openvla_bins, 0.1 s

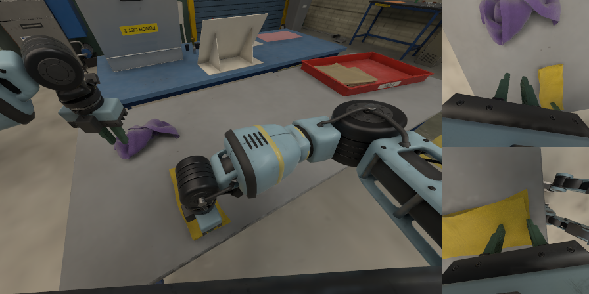R -43 200 442, 1 67 75, 46 66 -60, 46. L -287 -21 440, 0 58 81, 100 -3 3, 24. Base. Head -3 48. Camera 484, 0 -67 -74

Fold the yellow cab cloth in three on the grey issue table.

128 129 130 128 128 128 107 128 128 128 128 128 128 55 128 128 128 128 128
